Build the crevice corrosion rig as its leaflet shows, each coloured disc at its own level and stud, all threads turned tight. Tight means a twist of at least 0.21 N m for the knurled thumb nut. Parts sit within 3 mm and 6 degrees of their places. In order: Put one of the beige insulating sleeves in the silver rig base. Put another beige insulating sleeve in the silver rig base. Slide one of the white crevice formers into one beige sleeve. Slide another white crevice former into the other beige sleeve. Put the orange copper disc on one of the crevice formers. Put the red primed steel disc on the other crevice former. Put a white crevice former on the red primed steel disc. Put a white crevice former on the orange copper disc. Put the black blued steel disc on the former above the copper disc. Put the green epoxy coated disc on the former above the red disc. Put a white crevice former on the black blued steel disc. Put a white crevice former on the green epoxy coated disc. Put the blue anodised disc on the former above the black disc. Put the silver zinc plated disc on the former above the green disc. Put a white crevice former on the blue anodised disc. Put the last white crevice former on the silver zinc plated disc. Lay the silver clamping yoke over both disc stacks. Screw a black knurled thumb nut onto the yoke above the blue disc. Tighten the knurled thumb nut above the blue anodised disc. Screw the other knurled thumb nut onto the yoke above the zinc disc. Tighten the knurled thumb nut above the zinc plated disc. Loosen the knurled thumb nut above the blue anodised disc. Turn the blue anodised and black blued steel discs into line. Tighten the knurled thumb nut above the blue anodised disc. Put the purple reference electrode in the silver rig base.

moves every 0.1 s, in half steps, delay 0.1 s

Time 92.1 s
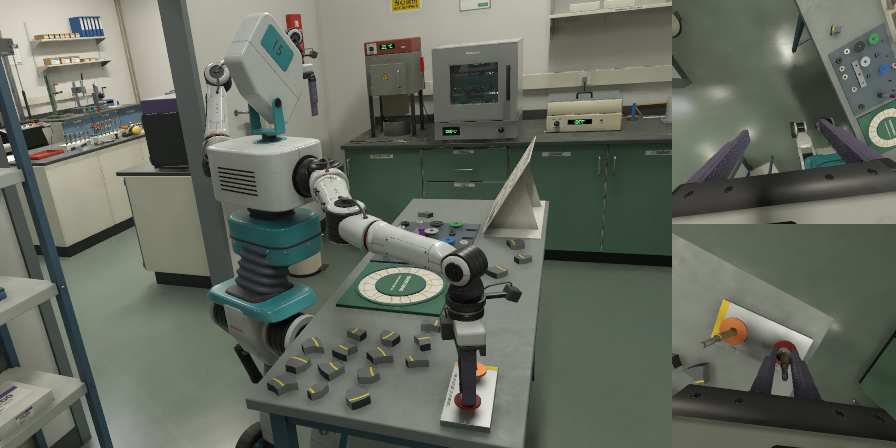C519 R542665461500600500492500400024e494592518 L461564748500600500573500432128e397522720

hold
hold
hold
R500484500
R500466500501500498500
R500440500
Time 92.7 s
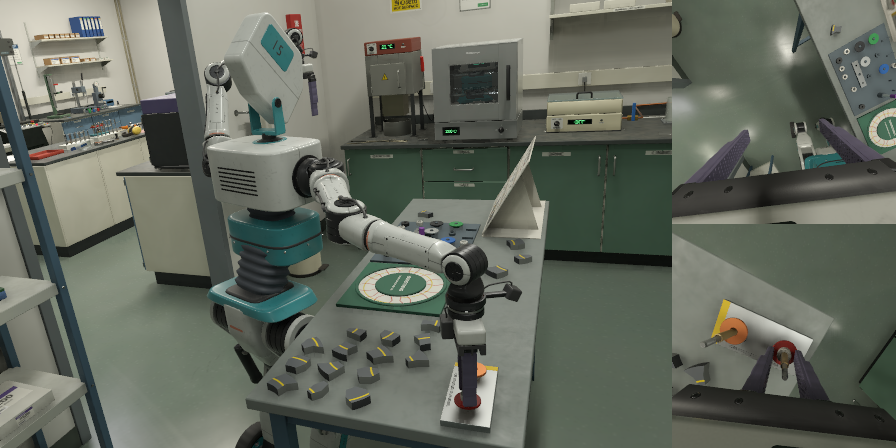C519 R543664461500600500492500400037e494591518 L461564748500600500573500432128e397522720

R500420500
R501420503e502468501
R503432509e500472500
R517448537
R530460569
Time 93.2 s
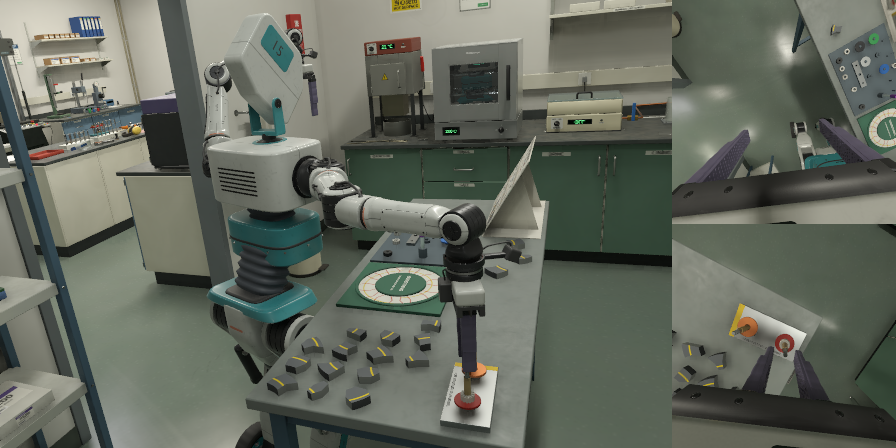C519 R543645462501600500492500400037e493583518 L461564748500600500573500432128e397523720

R542472596502498501500
R547480614
R548488623e487496500
R546490624e496502501
R543492626e506502500
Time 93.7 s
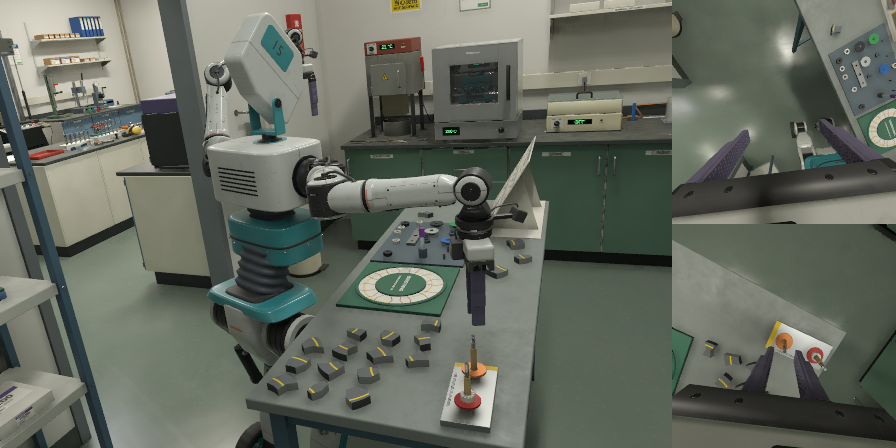C519 R555637492500600500493500400037e485578518 L461564748500600500573500432128e397523720

R541496627e515500501
R540498629502498501500e525498502
R537500630e535498503
R535500631e545502504
R529500629
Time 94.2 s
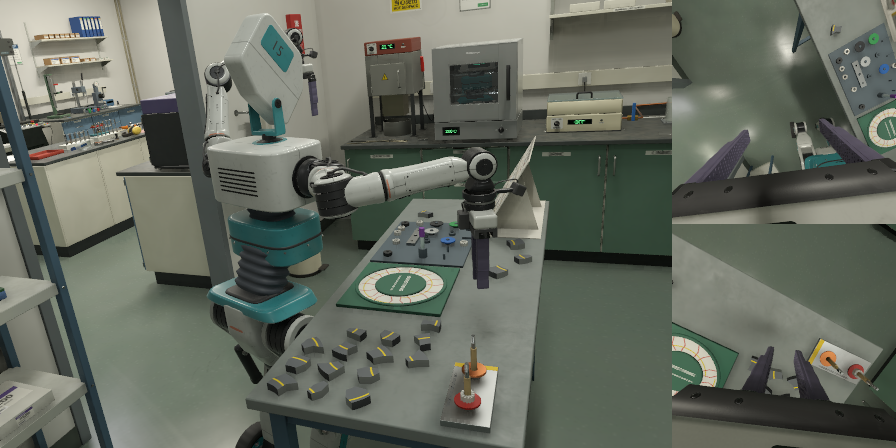C519 R565636523500600499494499400037e491577518 L461564748500600500573500432128e397523720

R527502629
R523504630503498499500
R520504631e570508519
R516504631e580512526
R513504633e586512534
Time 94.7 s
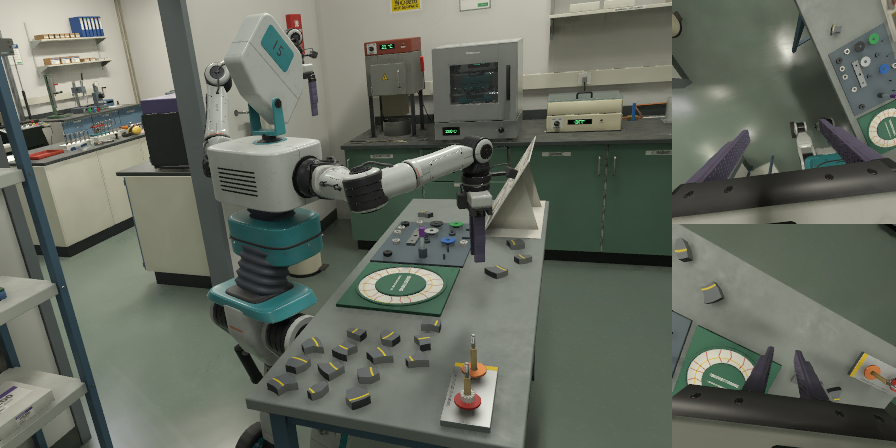C519 R573637563500600500495500400037e512578523 L461564748500600500573500432128e397523720

R510504631e588516541
R506506630
R504506630
R500508630
R495508631502498501500
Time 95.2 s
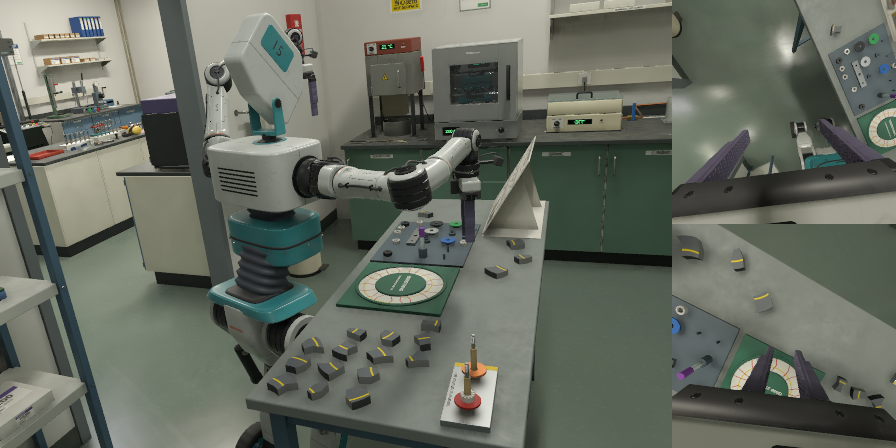C519 R575638596500600500495500400037e532582535 L461564748500600500573500432128e397523720

R493508630
R491508632
R487508630
R483510629e551520614
R479512630501498498500e540516616
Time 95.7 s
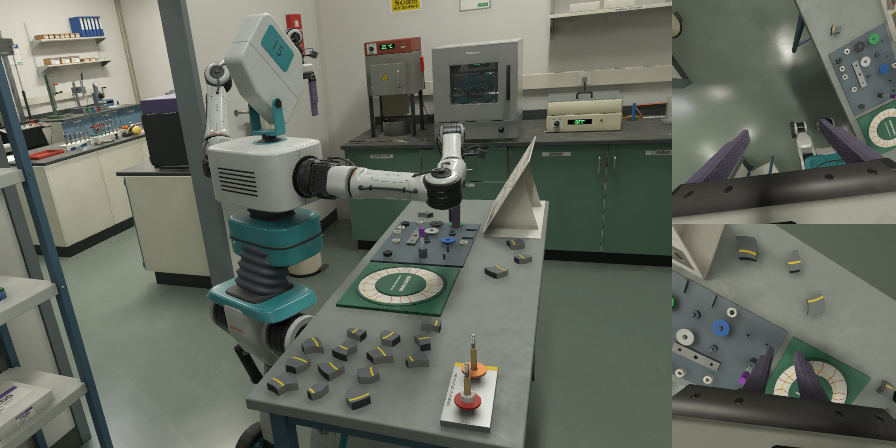C519 R573640632500600500495500400037e554592562 L461564748500600500573500432128e397523720

R477510629
R473512628
R471514627e508498616
R469514627e499490613
R467514626503498499500e489494612
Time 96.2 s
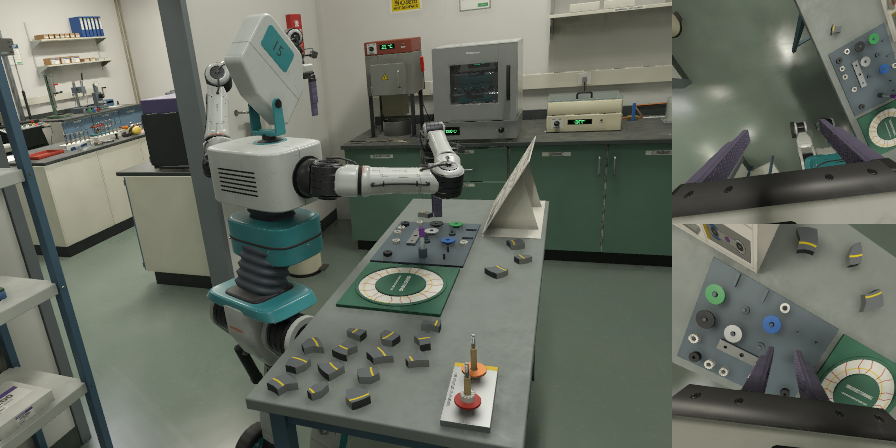C519 R566643668500600499496499400037e561595596 L461564748500600500573500432128e397523720

R463516625
R461518626
R458520623
R458520617
R461522601
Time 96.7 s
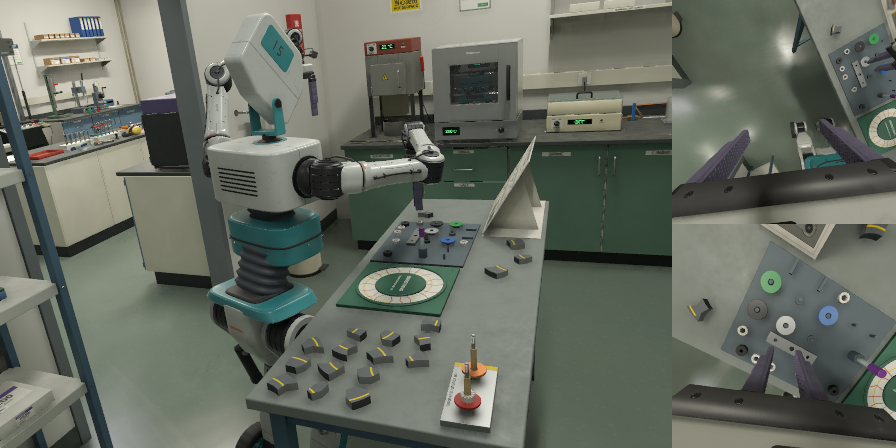C519 R555648702500600499497499400037e554594629 L461564748500600500573500432128e397523720

R469524582
R479524558
R488520538
R496514518
R501508504502498501500
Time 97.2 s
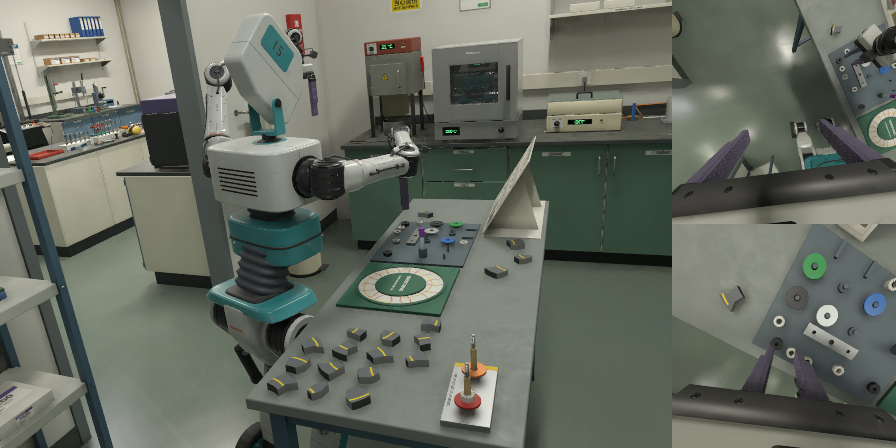C519 R547654723500600500497500400037e540593649 L461564748500600500573500432128e397523720

hold
R500500500
hold
hold
hold
B502500499
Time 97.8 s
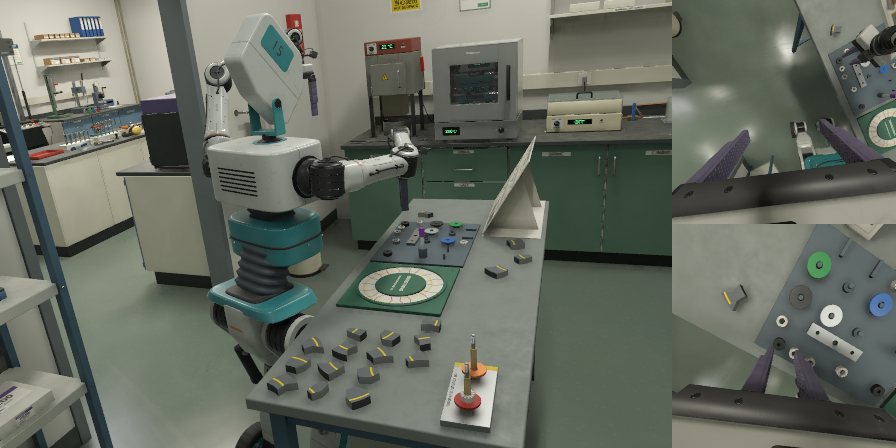C519 R547654723500600500498500400037e540594648 L461564748500600500573500432128e397523720

B504500498
B506500496
B508500495
B509500495
B508500496
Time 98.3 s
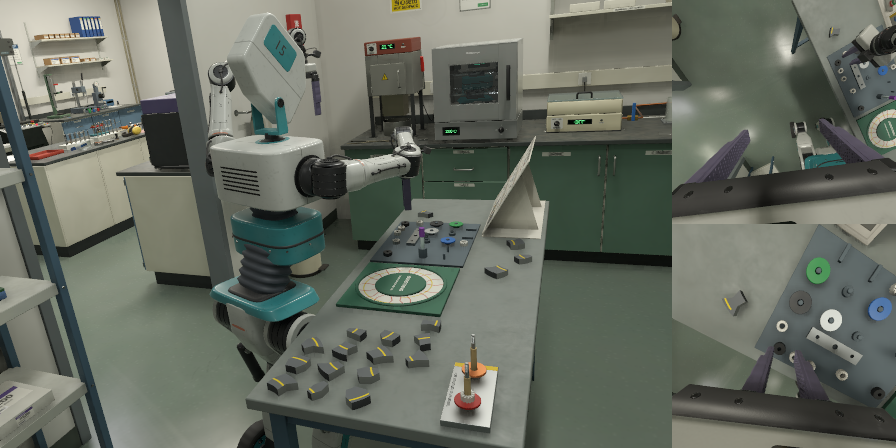C519 R551654724500600500496500400037e543594649 L465564751500600500572500431128e401523723

B506500497
hold
hold
hold
hold
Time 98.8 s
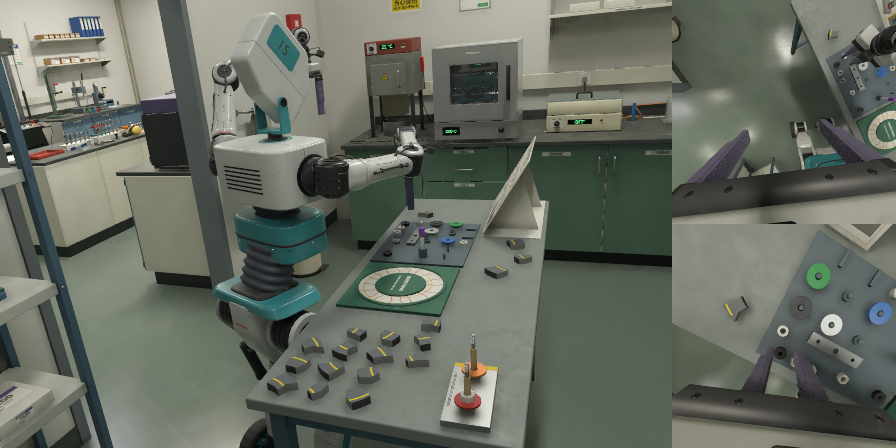C519 R552654724500600500496500400037e544594650 L467564751500600500572500431128e402523724

hold
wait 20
R510498501
R522500503
R532518506
R537538508
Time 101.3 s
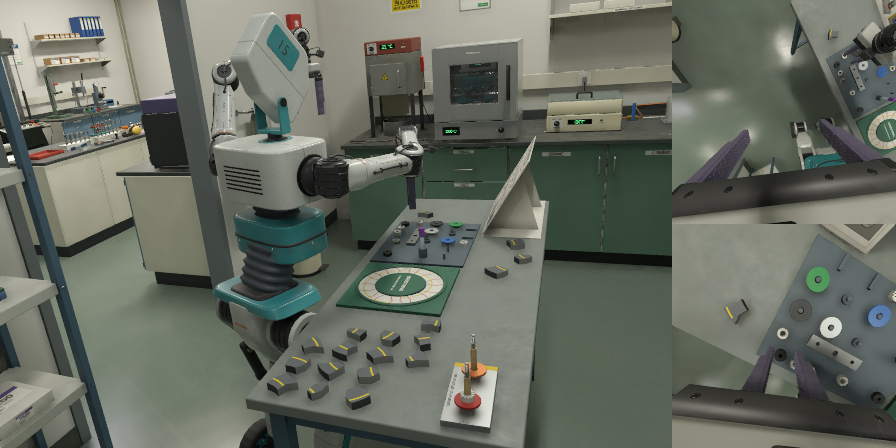C519 R555654725500600500496500400037e543593651 L467564751500600500572500431128e402523724

R527542507
R513534504
R506518502
hold
R500502500
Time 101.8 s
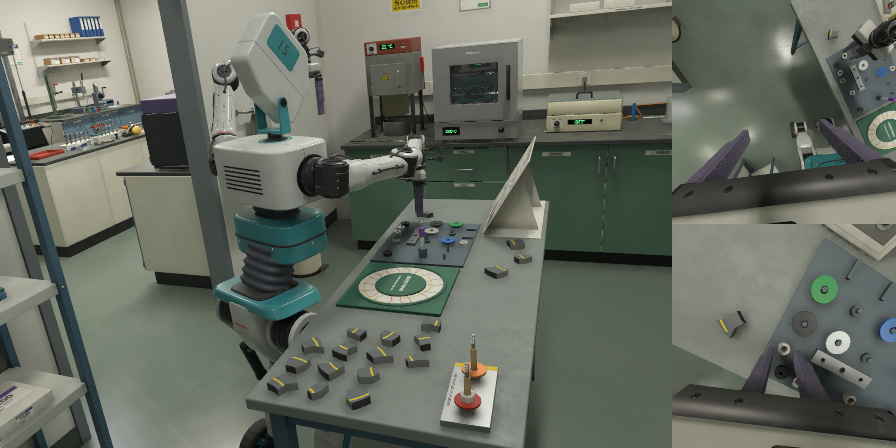C519 R561663726500600500496500400037e540596654 L467564751500600500572500431128e402523724

hold
R500500500
hold
hold
R500514500
R503528499
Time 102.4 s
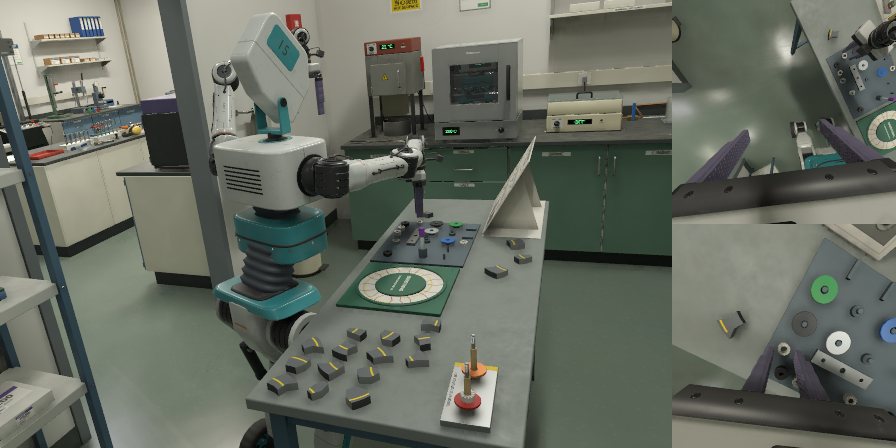C519 R561663726500600501496501400037e540596653 L467564751500600500572500431128e402523724

R503538499497500501500
R500538500497500501483
R499526502500500500500
R500512500
hold
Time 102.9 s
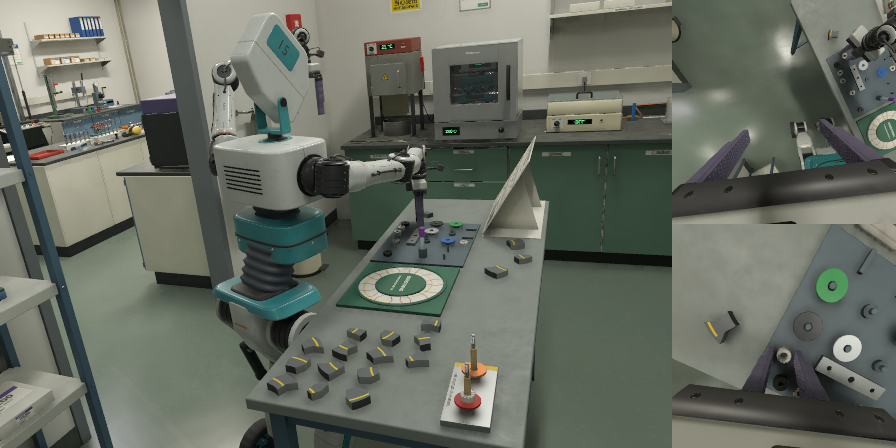C519 R561672726500600500496499400034e538600655 L467564752500600500572500431128e402523724

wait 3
R500500500500500500495
hold
hold
R500486500
R502472494
R510460470
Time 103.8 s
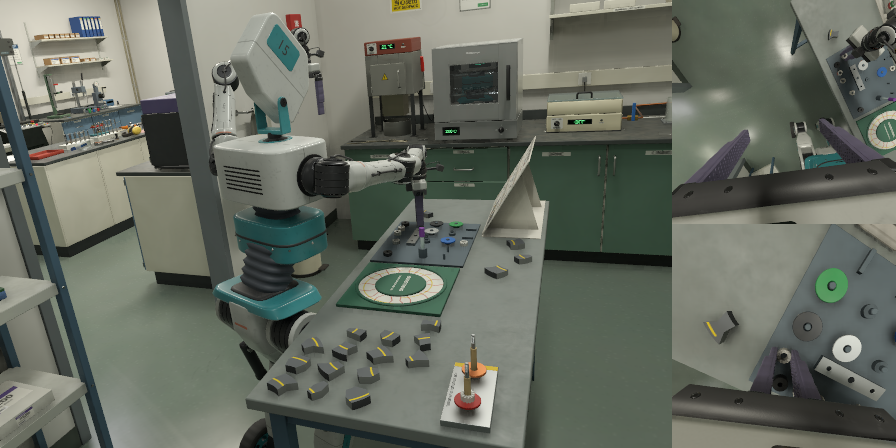C519 R561670726500600500496500400025e539599654 L467564752500600500572500431128e402523724

R520456439
R529456411
R532460388
R531466378499500502500
R530472375
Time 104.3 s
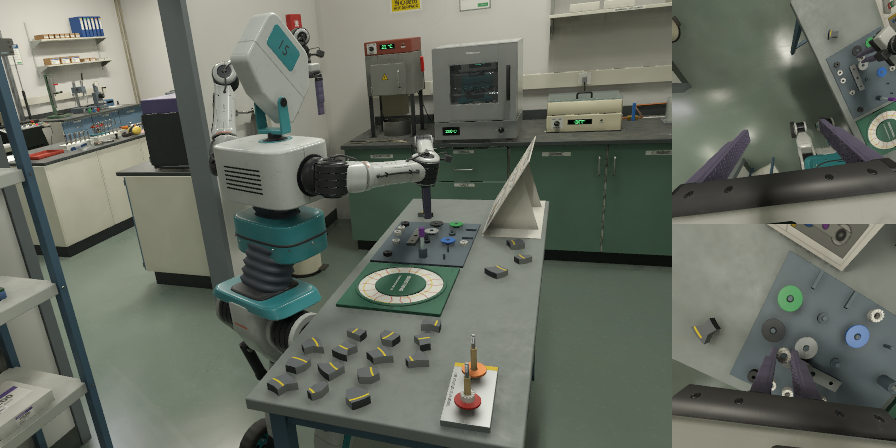C519 R568659704501600501496501400024e558597626 L467564751500600500572500431128e402523724

R528476375
R526478374
R523478373
R521480372
R519482371
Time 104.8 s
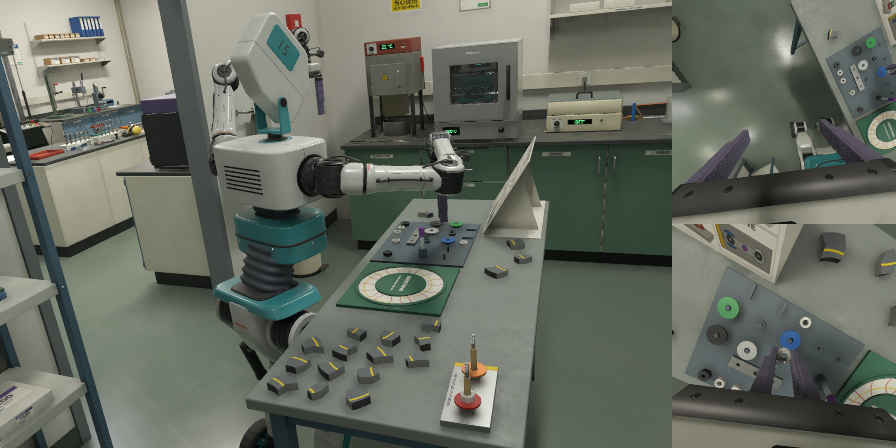C519 R574652673501600501496501400024e564596599 L467564751500600500572500431128e402523724

R517482371
R512482372
R511484371
R509486370
R507486370
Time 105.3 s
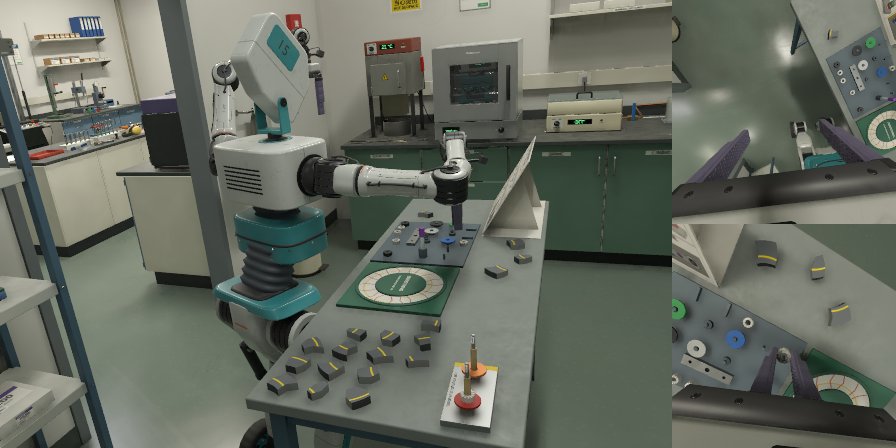C519 R578648638501600501496501400024e558592566 L467564751500600500572500431128e402523724

R502486370
R500486372
R497488373
R495488372e416476428
R492488371e413480438
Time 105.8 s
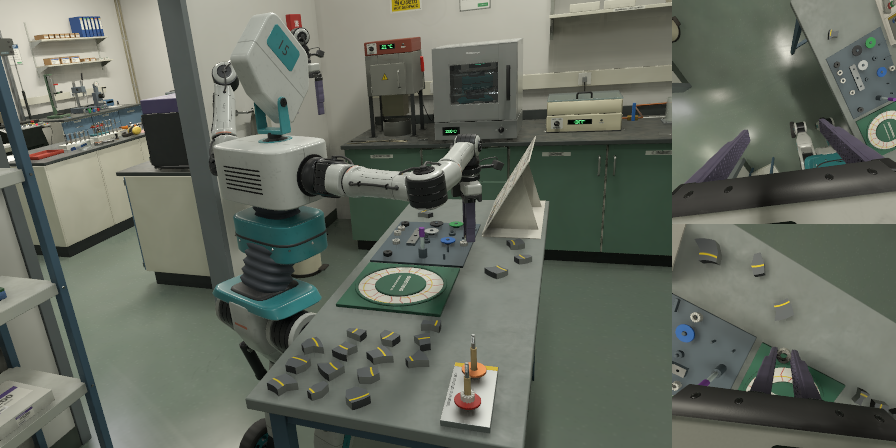C519 R579644603500600501496501400024e538584539 L467564751500600500572500431128e402523724

R489490372e410484446
R487490374
R482490374
R480492374
R478492373e427494480
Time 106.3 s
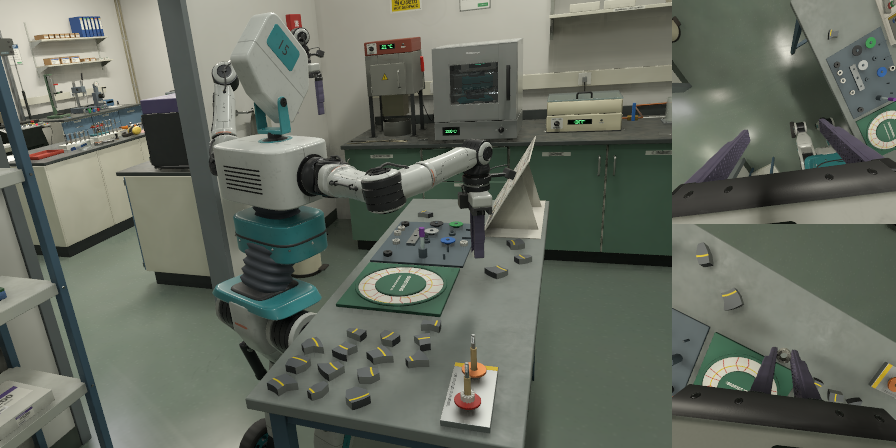C519 R575641567500600501496501400024e513579525 L467564751500600500572500431128e402523724

R476494374e432502484
R473494376e440502489
R471496375e446500493
R467496376e453502495
R464496377e459502497
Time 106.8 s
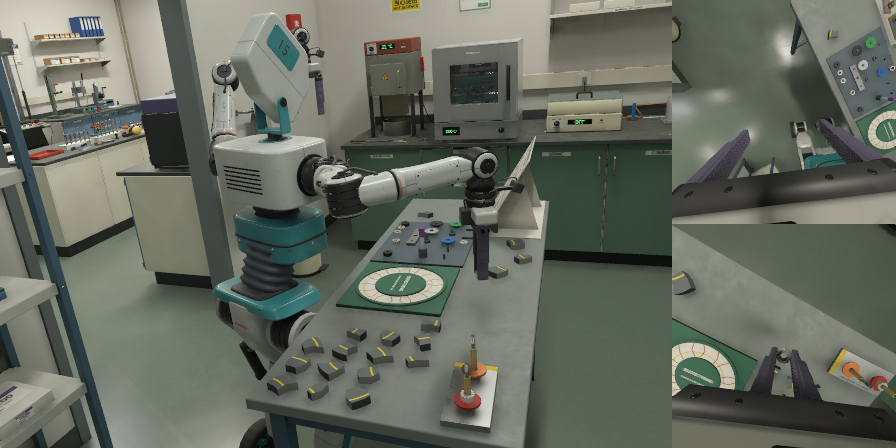C519 R567639529500600501496501400024e491579521 L467564751500600500572500431128e402523724

R462498378e465502499
R461502380
R462504384
R465508400
R470510419
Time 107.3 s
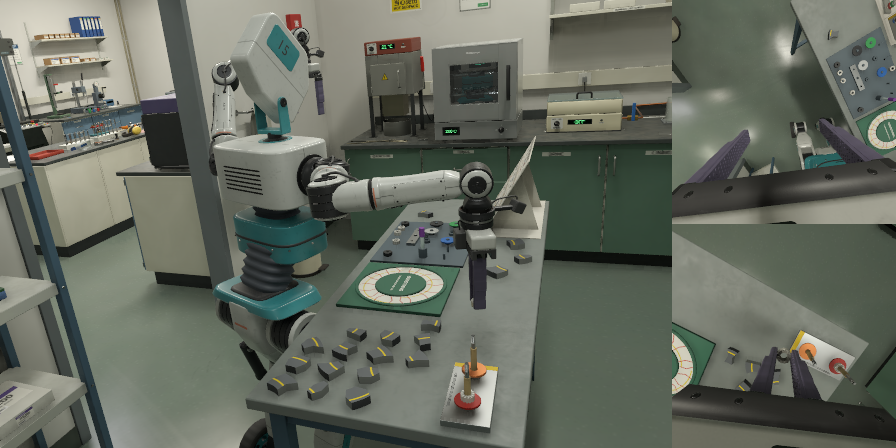C519 R557639499500600501496501400024e486579521 L467564751500600500572500431128e402523724

R479514443
R486514464
R495510482497500501500e500512500
Re500510500
R500502500
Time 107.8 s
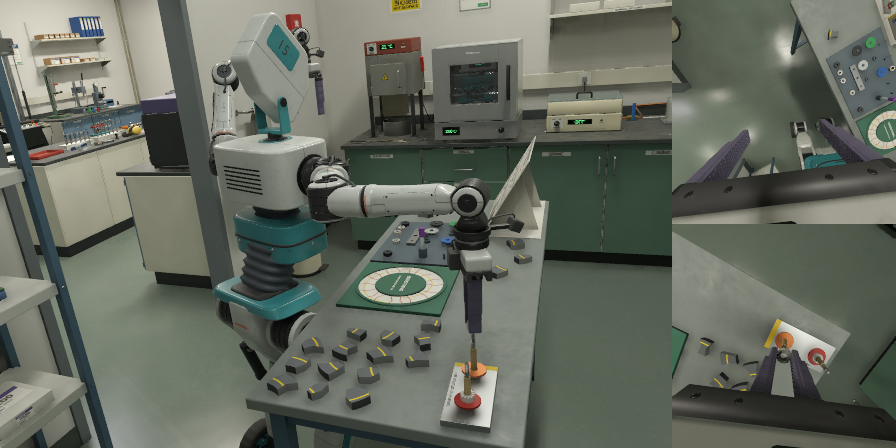C519 R551643485500600500496500400024e486581520 L467564751500600500572500431128e402523724

hold
R500500500
hold
hold
R502510501
R502522501501500498500
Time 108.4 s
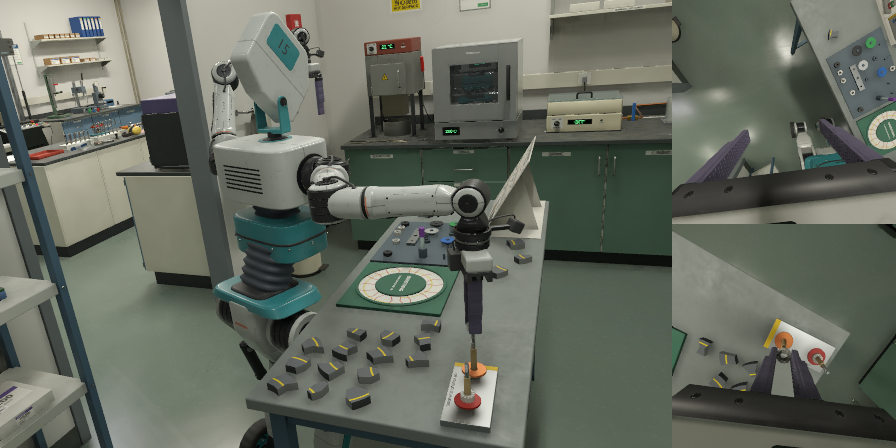C519 R551643485500600500496500400024e486581520 L467564751500600500572500431128e402522724

R502532501
R500540500
R500554500
R500566500
R500564500
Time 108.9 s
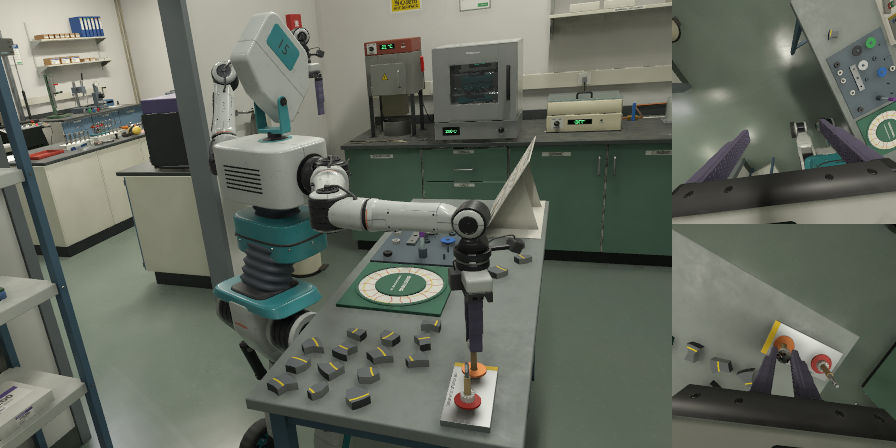C519 R551657484500600500496500400025e485587520 L467564752500600500572500431128e402522724

R502554501
R502534501
R502516501
hold
hold
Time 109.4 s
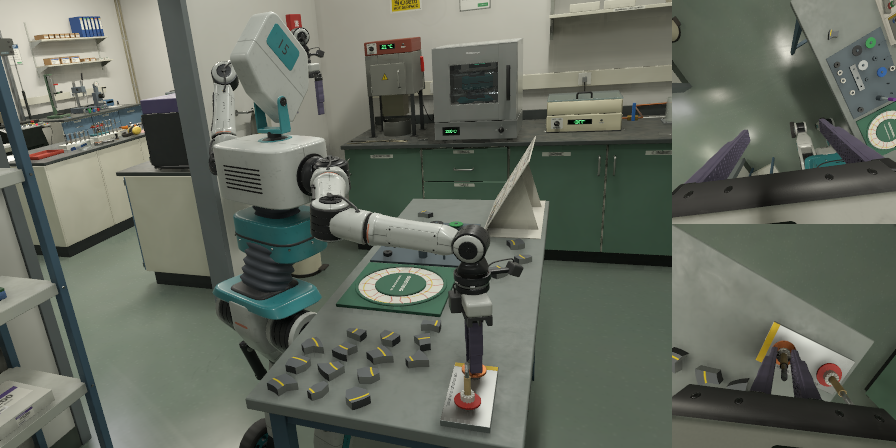C519 R551665484500600500496500400024e486590520 L467564751500600500572500431128e402522724

hold
R502500501500500500513
hold
hold
hold
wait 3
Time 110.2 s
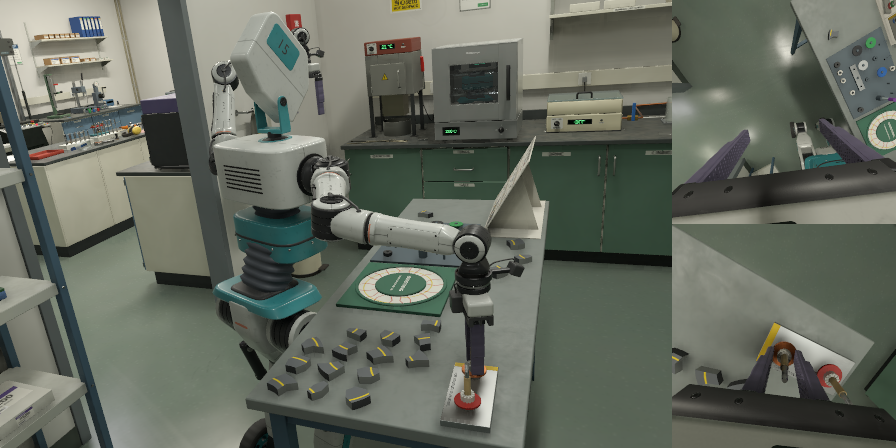C519 R552665485500600500496500400037e486590520 L467564751500600500572500431128e402522724

R498500499
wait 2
R500486500e493500502
R500466500e498492499
R498440499e499478497
R500420500500500500524
R501420503
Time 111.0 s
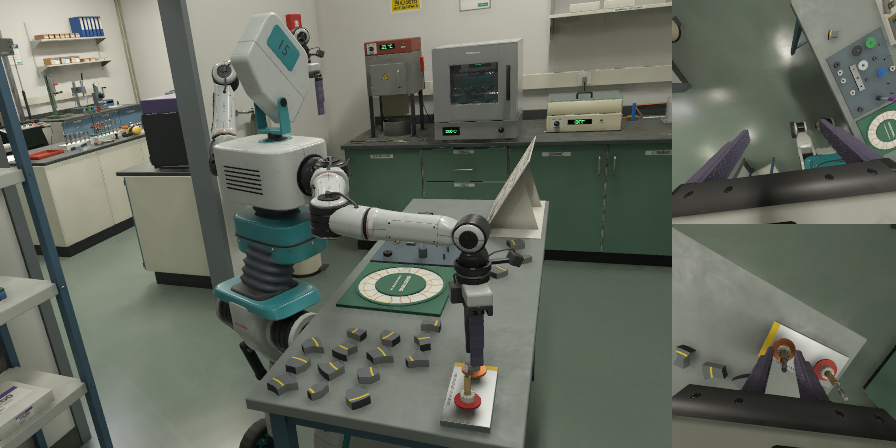C519 R552658485500600500496500400037e485588520 L467564751500600500572500431128e402523724

R503430509
R515448537
R528462568
R538474597e504492501
R543484613e515496501
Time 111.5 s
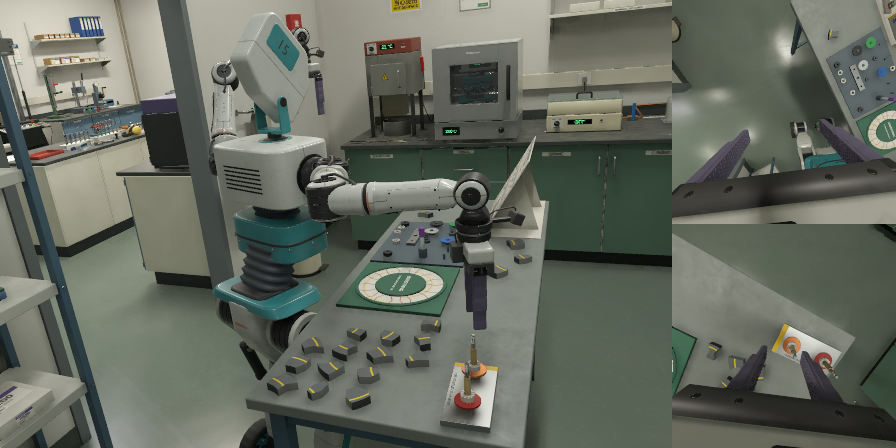C519 R555640493500600500496500400061e485579520 L467564751500600500572500431128e402523724

R544492622e523494501
R542496623e529496501
R539498624e537500502
R539500626e549502503
R537504626e559504507
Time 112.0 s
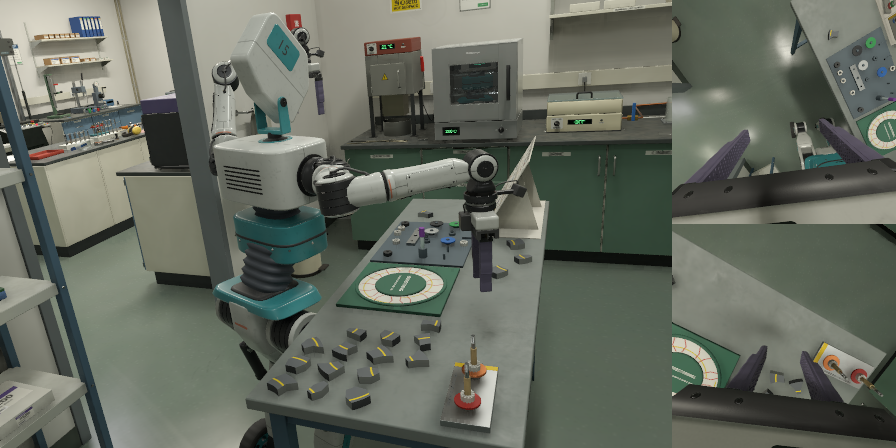C519 R567638526500600499496499400061e492578521 L467564751500600500572500431128e402523724

R532506626
R530506628
R528506627
R526508626e584512527
R524508628e589520535
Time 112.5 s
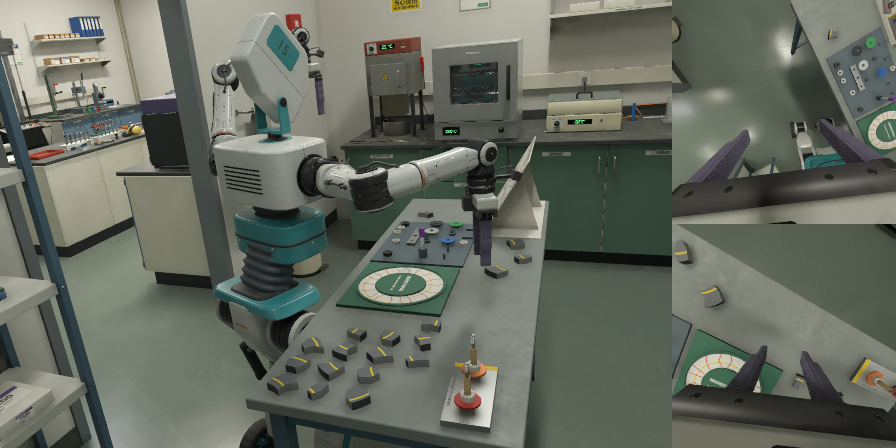C519 R576639564500600499496499400061e515579526 L467564752500600500572500431128e402523724

R521508629
R517510628
R517512630
R515512629
R511512628
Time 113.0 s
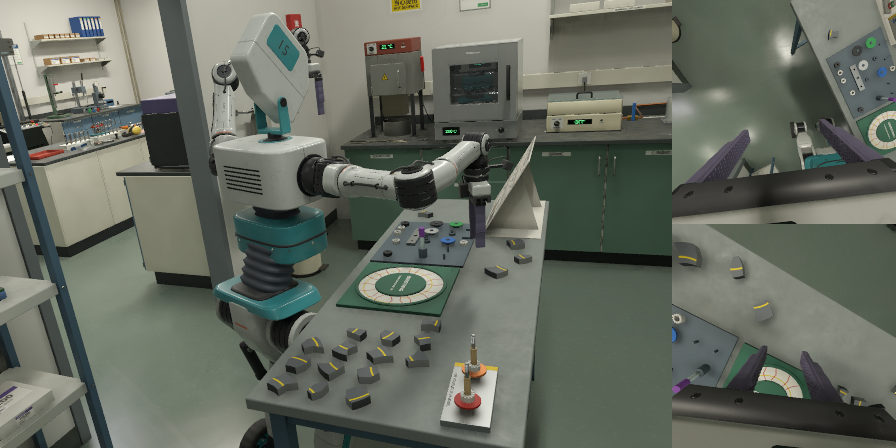C519 R582642596500600499496499400061e536583538 L467564751500600500572500431128e402523724

R508514629
R504514630
R502514629
R500514628e550520611
R498516630e539514612
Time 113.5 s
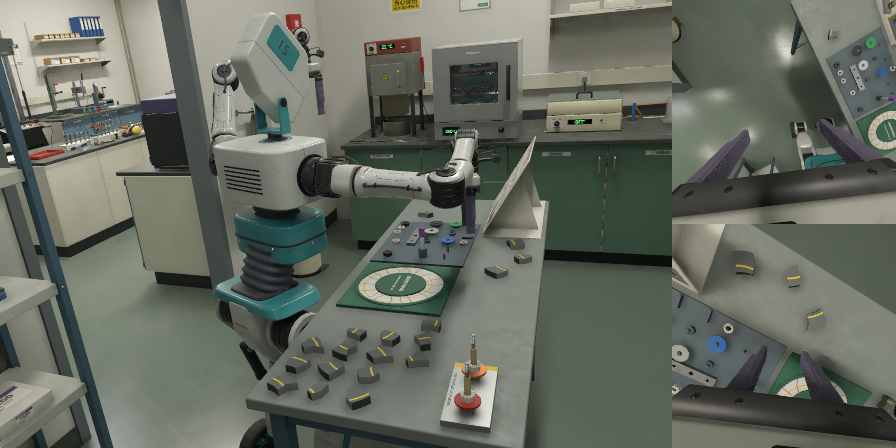C519 R584645632500600499496499400061e557592564 L467564751500600500572500431128e402523724

R498516630
R494518628
R490520627
R490520627
R488520628
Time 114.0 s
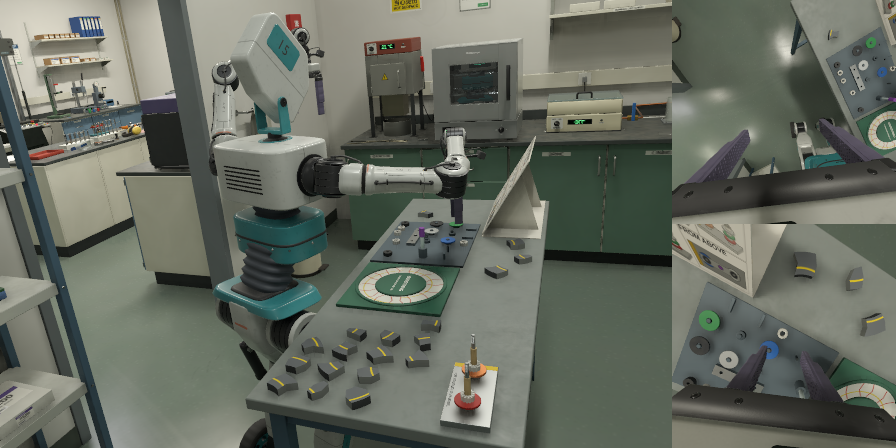C519 R582651672499600499496499400061e564597604 L467564751500600500572500431128e402523724

R484524627
R482526625
R484526621
R485526604
R487526584
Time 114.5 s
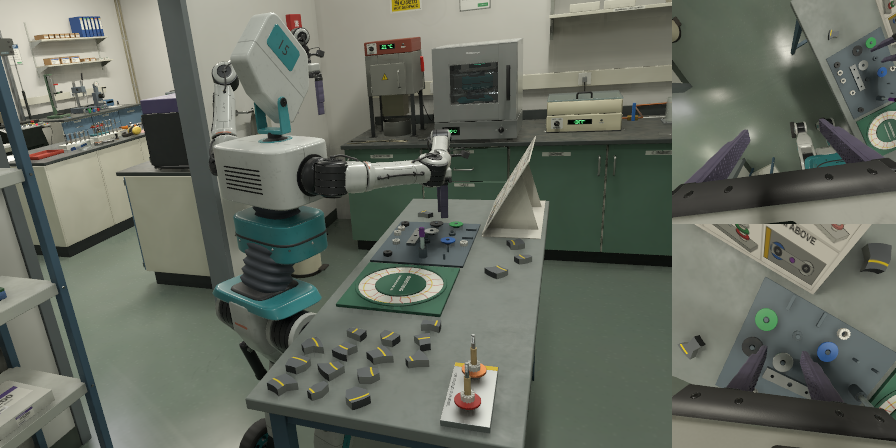C519 R577657703499600499495499400061e556597632 L467564751500600500572500431128e402523724

R492524558
R496522537
R503516518
hold
R502502501
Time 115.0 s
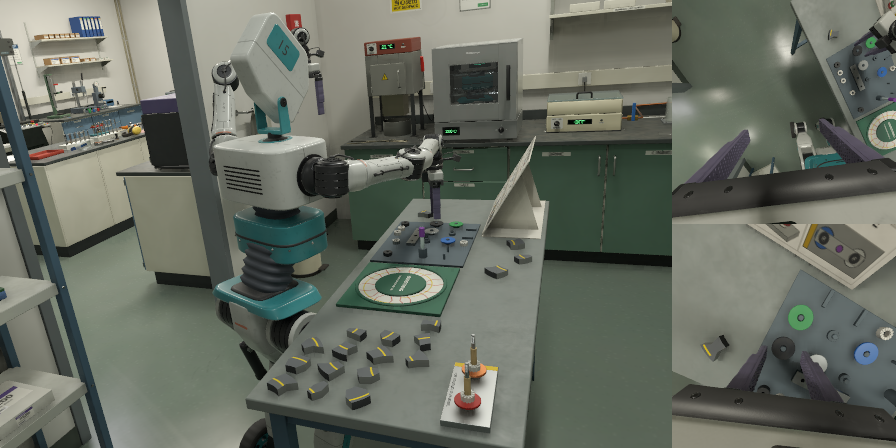C519 R575663717500600499496499400061e544596649 L467564752500600500572500431128e402523724

hold
hold
hold
R502514501
R502530501
R500540500
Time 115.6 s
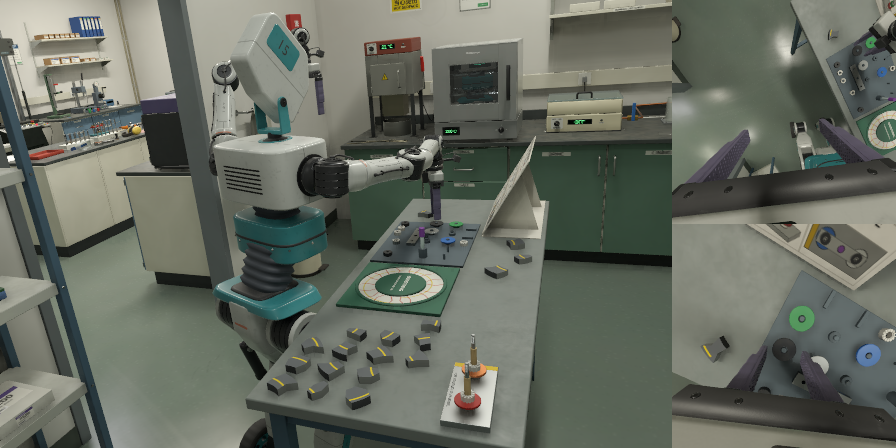C519 R575665718500600500496500400061e544598649 L467564751500600500572500431128e402523724

R500540500500500500482
R500526500
R499510502
hold
hold
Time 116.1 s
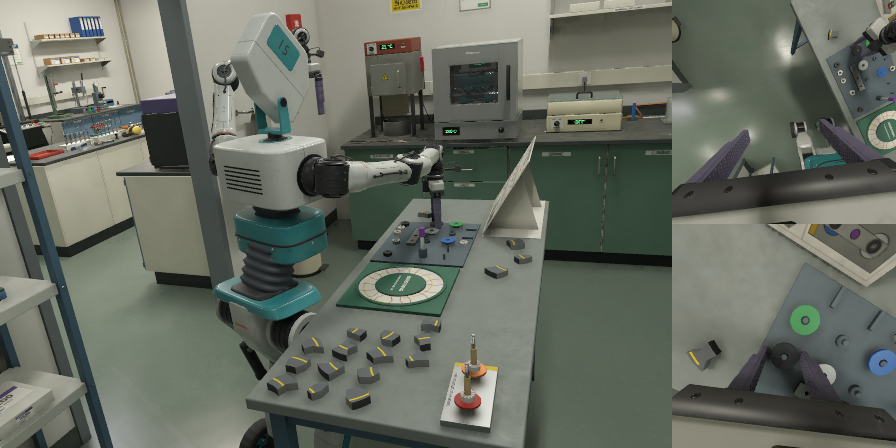C519 R575672718500600500496500400049e543600650 L467564751500600500572500431128e402523724

hold
R500500500500500500492
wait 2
R500486500
R501470498
R501450498502500501500
R502438492
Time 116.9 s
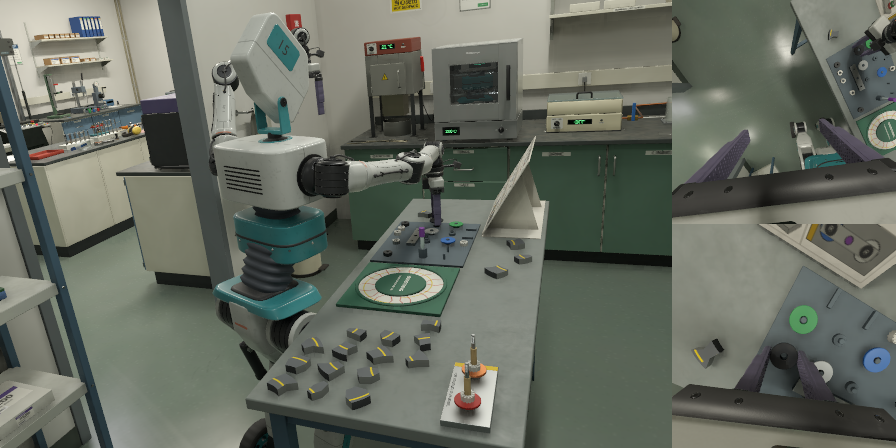C519 R575666718500600500496500400049e545598648 L467564752500600500572500431128e402523724

R509440461
R513450428
R518462399
R520468380
R521472372
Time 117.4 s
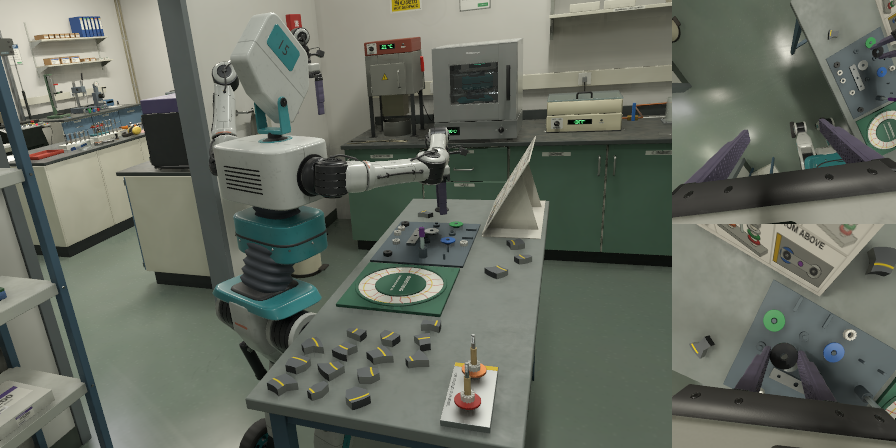C519 R578654700501600501496501400049e556596631 L467564751500600500572500431128e402523724

R517476371
R515480370
R513482370
R511484369
R509486370
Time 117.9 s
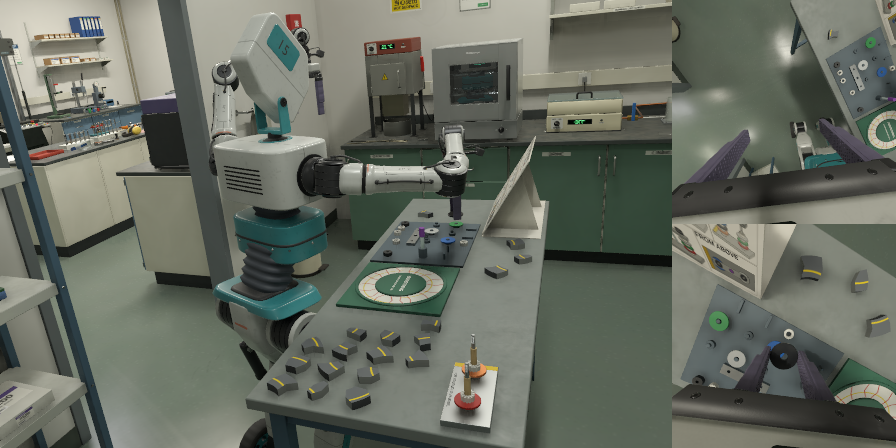C519 R583647665501600501496501400049e564595596 L467564751500600500572500431128e402523724

R505488369
R503486368
R501488368
R500490370
R497490368497500501500
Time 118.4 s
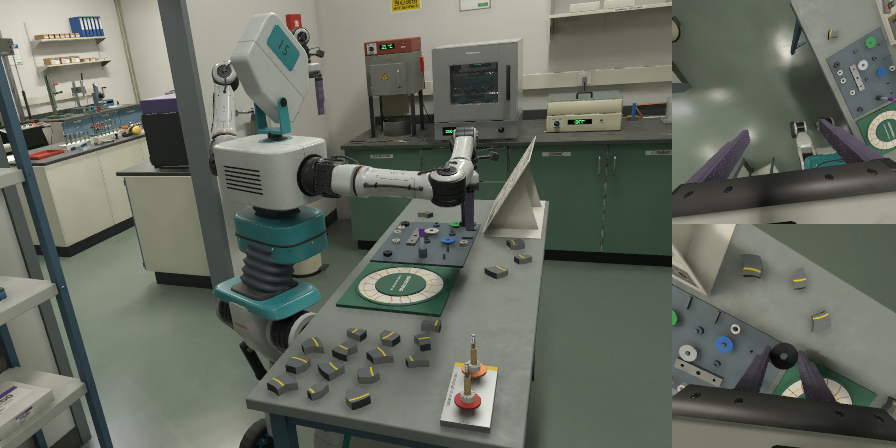C519 R584644629500600501496501400049e556591563 L467564751500600500572500431128e402523724

R494490370
R492492371
R488492370e416470422
R485492371e411476431
R483492372
